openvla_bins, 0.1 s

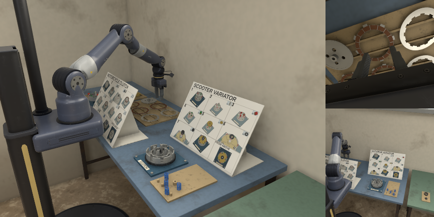R -22 -71 1693, 2 93 36, 52 29 -80, 46. Base. Camera 639, -2 -93 -37

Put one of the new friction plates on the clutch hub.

128 132 131 128 128 128 106 128 128 128
